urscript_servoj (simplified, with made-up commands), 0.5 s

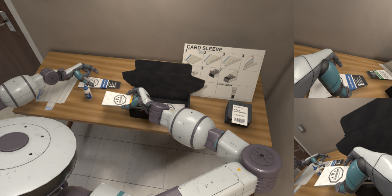R joints 117 48 -109 120 27 -18 125, 653 57 127, -15 81 -57, 98 17 -2, 44, tips 22 14 154, 21 101 155, 9 56 80. L joints 56 68 -38 100 88 -24 44, 770 351 58, 21 -78 -59, -97 -26 0, 57, tips 22 -5 153, 21 -110 155, 9 -54 93. Torso joints 402. Base. Camera 73 -336 1082, 53 25 -81, 39 -92 -3
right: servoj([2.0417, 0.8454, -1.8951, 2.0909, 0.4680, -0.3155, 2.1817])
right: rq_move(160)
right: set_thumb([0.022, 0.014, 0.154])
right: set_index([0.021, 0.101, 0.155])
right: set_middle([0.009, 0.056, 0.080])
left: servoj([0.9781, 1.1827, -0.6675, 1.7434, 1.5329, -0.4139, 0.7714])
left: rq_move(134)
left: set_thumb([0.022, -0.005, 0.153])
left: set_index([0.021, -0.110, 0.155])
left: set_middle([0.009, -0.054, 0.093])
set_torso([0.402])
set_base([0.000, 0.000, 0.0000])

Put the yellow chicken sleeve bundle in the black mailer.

right: servoj([2.2543, 0.9256, -2.1720, 1.9485, 0.5940, -0.0144, 2.0877])
right: rq_move(192)
right: set_thumb([0.024, 0.032, 0.152])
right: set_index([0.023, 0.083, 0.153])
left: servoj([0.9768, 1.1804, -0.6686, 1.7401, 1.5356, -0.4140, 0.7667])
left: rq_move(133)
left: set_middle([0.009, -0.055, 0.092])
set_torso([0.403])
